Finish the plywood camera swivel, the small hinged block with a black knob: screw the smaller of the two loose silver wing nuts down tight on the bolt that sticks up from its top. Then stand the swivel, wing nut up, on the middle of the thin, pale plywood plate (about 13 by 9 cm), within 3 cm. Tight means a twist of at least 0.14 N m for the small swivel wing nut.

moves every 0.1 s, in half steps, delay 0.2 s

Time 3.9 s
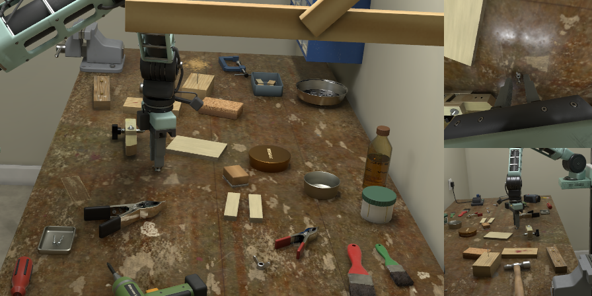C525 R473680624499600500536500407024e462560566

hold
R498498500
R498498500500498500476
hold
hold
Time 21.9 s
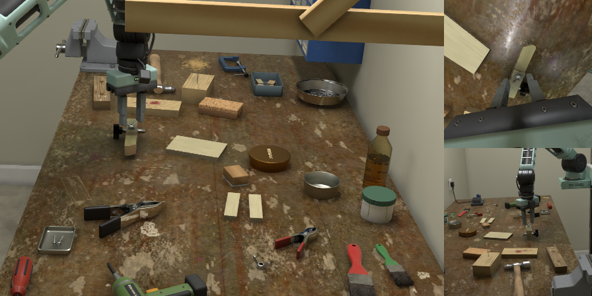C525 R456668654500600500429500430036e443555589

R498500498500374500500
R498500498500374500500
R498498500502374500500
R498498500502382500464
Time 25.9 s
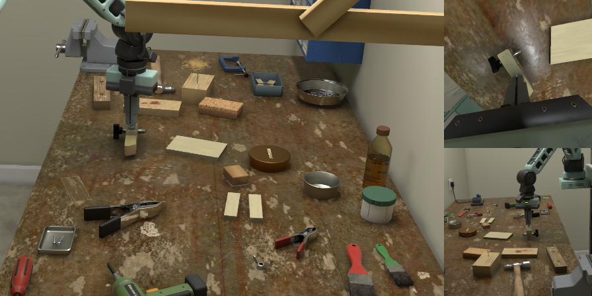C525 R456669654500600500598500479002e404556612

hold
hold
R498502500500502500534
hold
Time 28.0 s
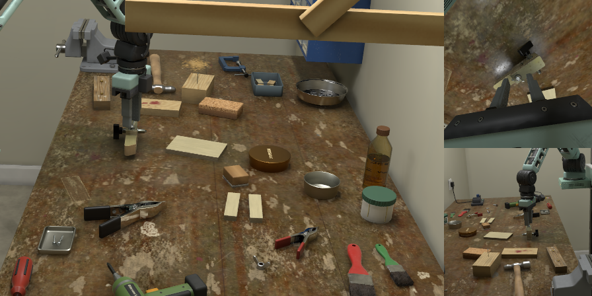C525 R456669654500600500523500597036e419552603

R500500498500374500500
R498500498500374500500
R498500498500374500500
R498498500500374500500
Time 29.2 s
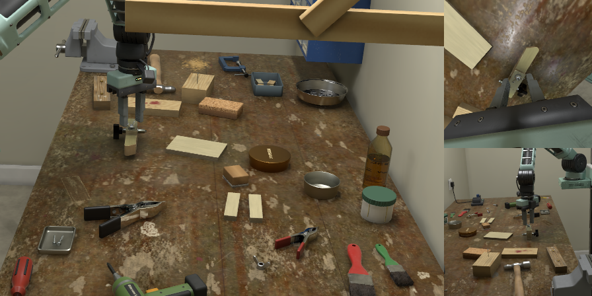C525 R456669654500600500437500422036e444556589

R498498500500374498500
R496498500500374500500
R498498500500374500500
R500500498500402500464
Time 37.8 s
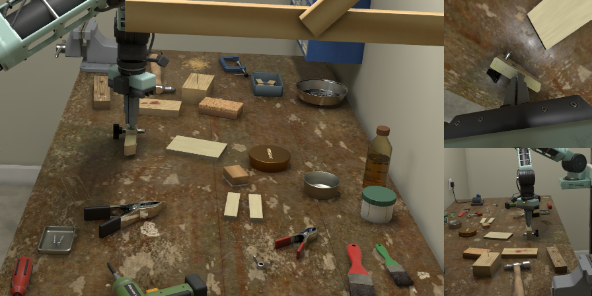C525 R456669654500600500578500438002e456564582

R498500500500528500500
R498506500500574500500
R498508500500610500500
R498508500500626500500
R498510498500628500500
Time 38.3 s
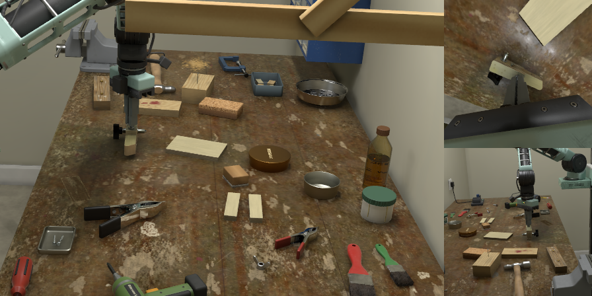C525 R456669654500600500569500428002e454563583

R498510498500628500500
R498510498500626500500
R498510498498628500500
R498510498498628500500
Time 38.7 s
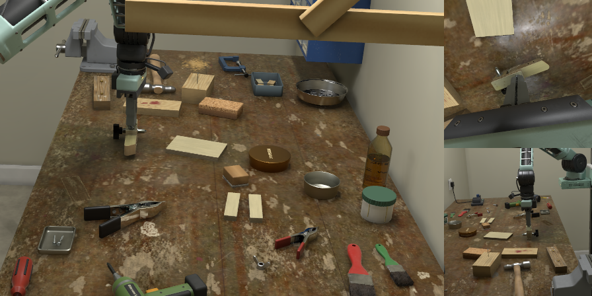C525 R456669654500600501478500402002e447558587

R498510498498626500500
R498508498500626500500
R498508498500628500500
R498508498500628500500
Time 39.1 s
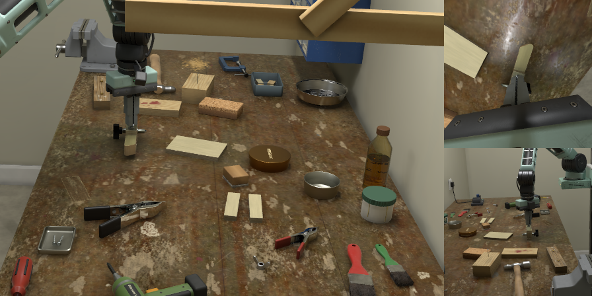C525 R456669654500600500410500456002e439554592

R498508498498628500500
R498508498500626500500
R498508498500626500500
R498510498500628500500
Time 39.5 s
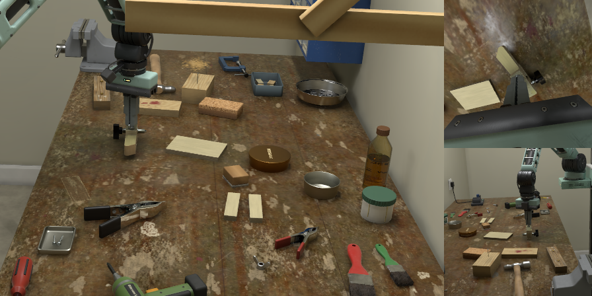C525 R456669654500600500410500543002e431552596

R498512498498628500500
R498514498498628500500
R498518498500628500500
R498522498500628500500
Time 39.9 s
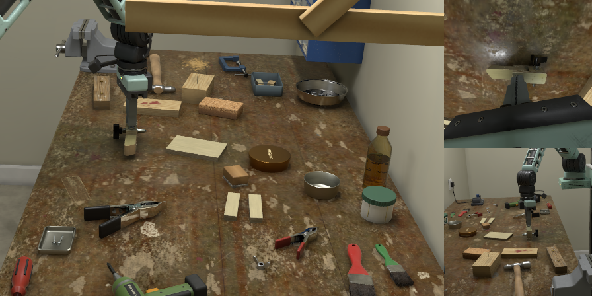C525 R456669654500600500466500594002e423552601

R498526498500628500500
R498528498498628500500
R498530498498628500500
R498530498498626500500
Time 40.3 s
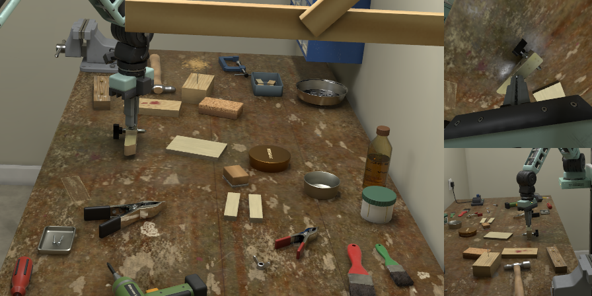C525 R456670654500600501562500579002e415553606

R498530498500628500500
R498530498500628500500
R498530498498628500500
R498530500498602500500
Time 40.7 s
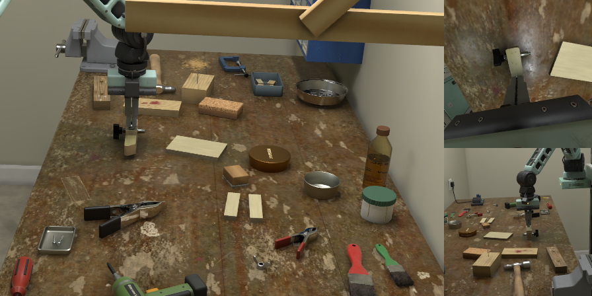C525 R456670654500600501600500501002e407556611

R496530498498554500500
hold
hold
hold
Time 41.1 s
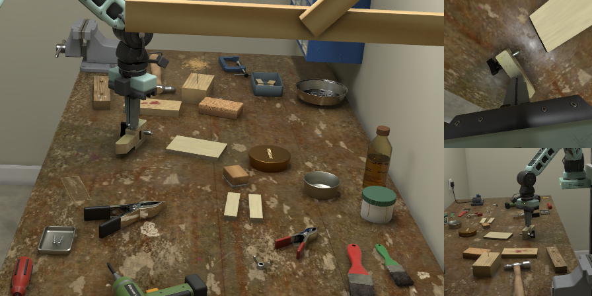C525 R456670654501600501579500439002e402559614

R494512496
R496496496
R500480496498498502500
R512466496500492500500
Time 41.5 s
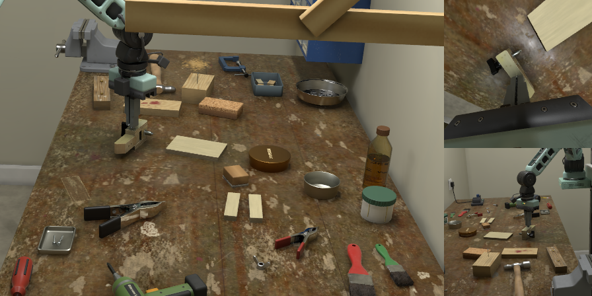C525 R456670654501600501578500438002e401559614

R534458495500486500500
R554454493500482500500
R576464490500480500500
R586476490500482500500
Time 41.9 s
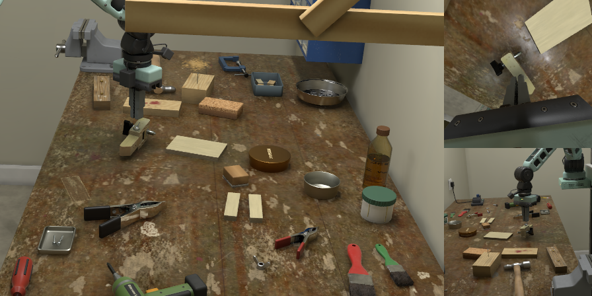C525 R461663653500600500582500443000e403557612

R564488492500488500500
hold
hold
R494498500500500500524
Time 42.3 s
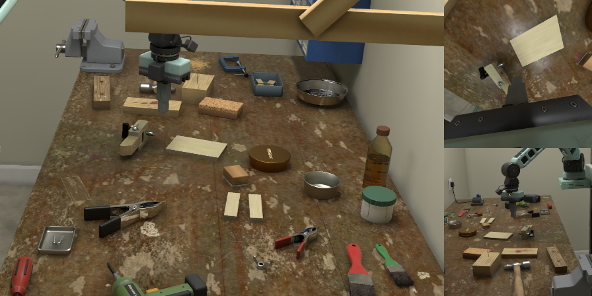C525 R475659652500600500588500452000e413558610

R480498501500502500500
R460500501
R438504504500504500500
R428510502500504500500
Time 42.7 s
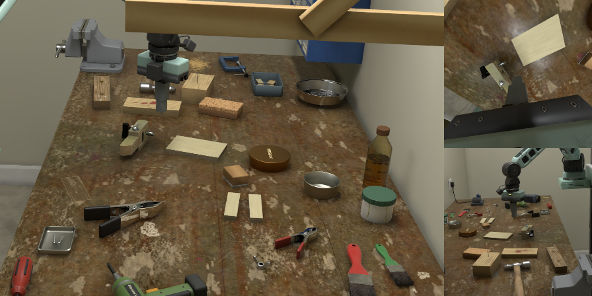C525 R472659652499600500588500452009e412557610

R438514502500504500500
R456516501
R478514501500502500500
R488510500
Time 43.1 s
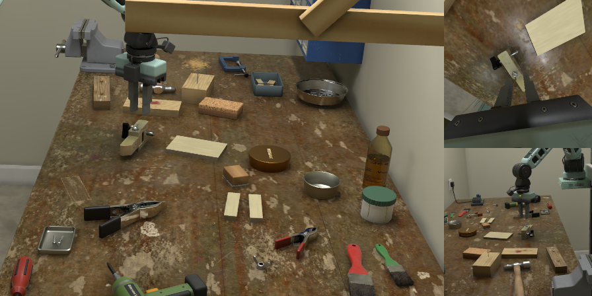C525 R460661652500600500586500450024e404554610

R496504500
hold
hold
hold
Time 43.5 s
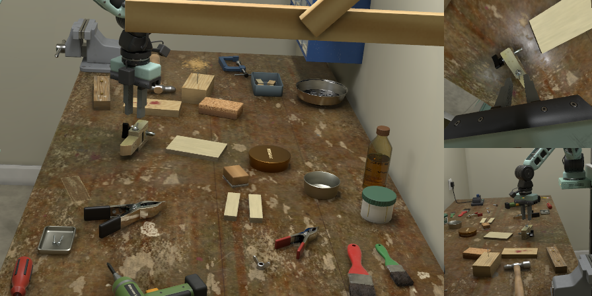C525 R458663652499600500586501449024e403554611

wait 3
R500508498500502500500
R500518498500504500500
R500526498500504500500
R500524500500504500500
R500520500
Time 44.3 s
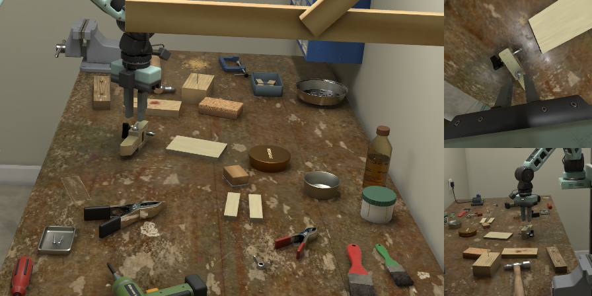C525 R458665652499600500585501448024e403555611

R500512500
hold
R498500500
R498498500500500500476
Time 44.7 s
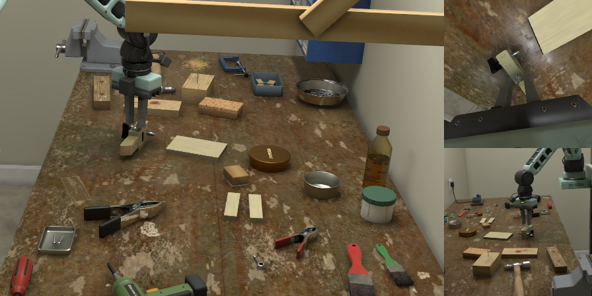C525 R458669652499600500584501447024e404558613

hold
hold
hold
R498496498
R504486498500498498500
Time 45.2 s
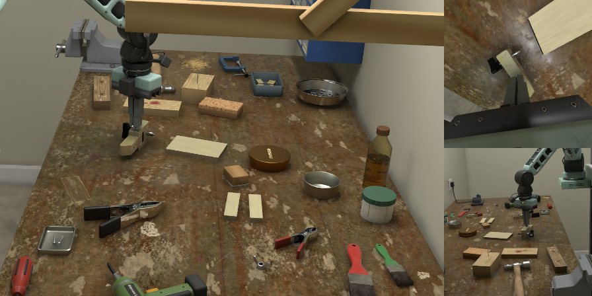C525 R458669652499600500585501447002e404558613

R512472498500494498500
R530458497502490500500
R550454495502488500500
R570460494500488500500
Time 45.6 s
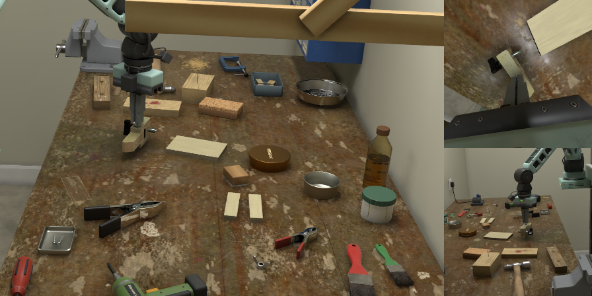C525 R460666652500600500586500449002e404557612

R582470494500488500500
R590484492500488500500
R592494491500488500500
R580502492500488500500
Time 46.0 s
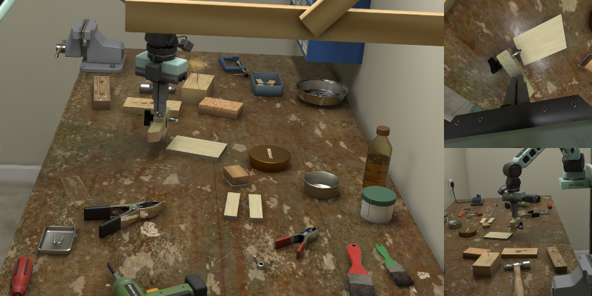C525 R475659651500600500590500457002e412557610

R566508494502488500500
R548512495502490498500
R534512497500494498500
R518510500500496500500
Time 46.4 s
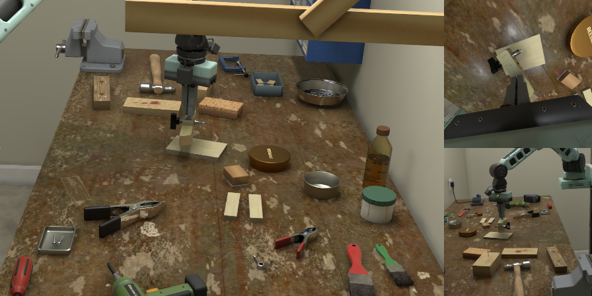C525 R491660650499600500594501465002e425563608

R508506500
hold
hold
hold
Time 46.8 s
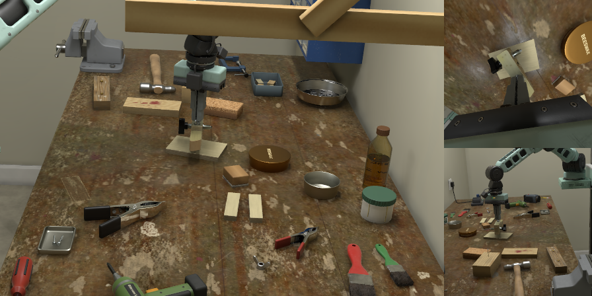C525 R495662649499600500594501467002e429567608

R500504502
R502512506
R502516508
R502512506
R500510500
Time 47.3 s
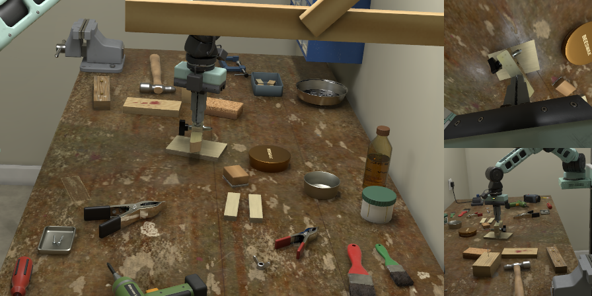C525 R495664650499600500594501467002e430569608

R500506500500500500538
R498500500
hold
hold
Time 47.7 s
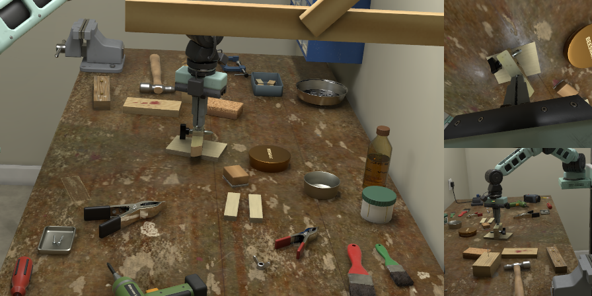C525 R496666651499600500594501467002e431571609

hold
hold
hold
hold
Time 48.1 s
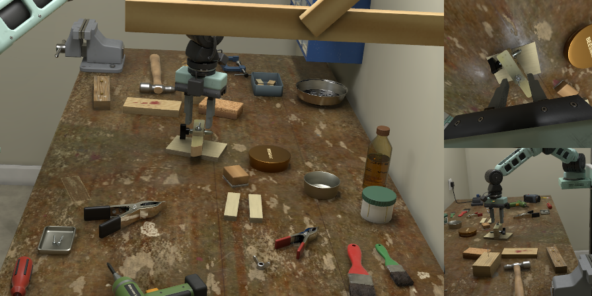C525 R495667651499600500594501467040e431571609

R498480498
R498460498
R496438496
R490426492
R484418484
R479422481
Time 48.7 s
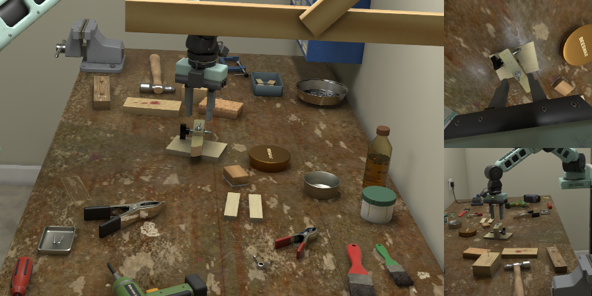C525 R495660650499600500594501467040e430567608

R479440481
R484460484
R490480490
hold
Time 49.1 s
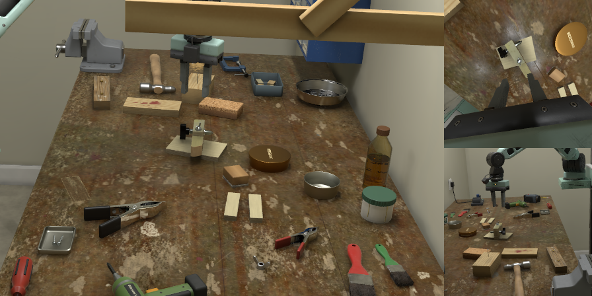C525 R492645647500600500594501467040e425556604

hold
hold
hold
R498498498
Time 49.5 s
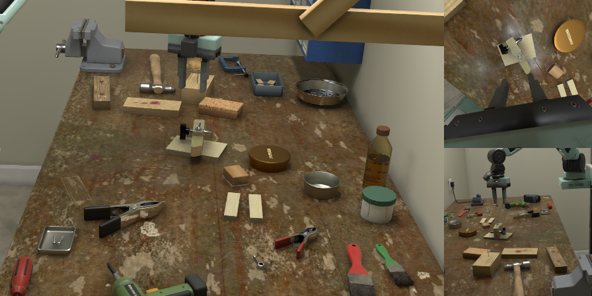C525 R491642646499600500594501467040e424554603

hold
hold
hold
hold
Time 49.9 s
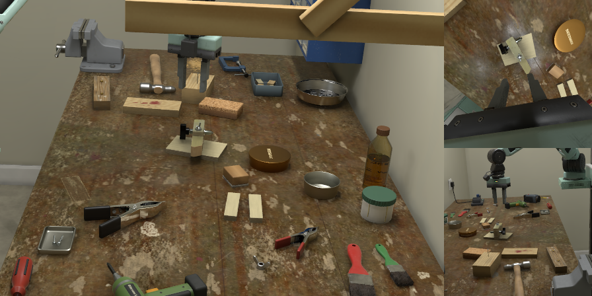C525 R491642646499600500594501467040e424554603

hold
hold
hold
hold
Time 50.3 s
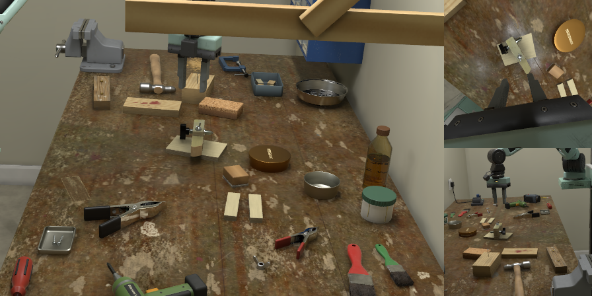C525 R491642646499600500594501467040e424554603

done
